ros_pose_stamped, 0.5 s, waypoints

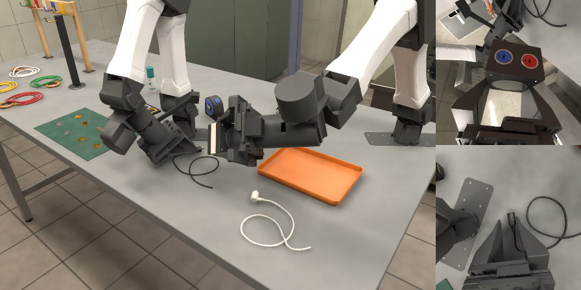R 151 -262 18, -27 47 -84, 86 51 1, 31. L 330 -167 148, -23 -95 -22, 65 2 -76, 60. Camera 898 -97 488, -84 -11 -52, -11 99 -4
right_pose: {position: {x: 0.1508, y: -0.2618, z: 0.0184}, orientation: {x: -0.474, y: -0.834, z: -0.141, w: 0.243}}
right_gripper: {position: 0.0310}
left_pose: {position: {x: 0.3296, y: -0.1669, z: 0.1485}, orientation: {x: 0.343, y: 0.701, z: -0.610, w: 0.136}}
left_gripper: {position: 0.0600}

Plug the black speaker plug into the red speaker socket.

right_pose: {position: {x: 0.1501, y: -0.2611, z: 0.0139}, orientation: {x: -0.473, y: -0.834, z: -0.141, w: 0.246}}
left_pose: {position: {x: 0.3296, y: -0.1669, z: 0.1483}, orientation: {x: 0.343, y: 0.702, z: -0.609, w: 0.136}}
left_gripper: {position: 0.0500}
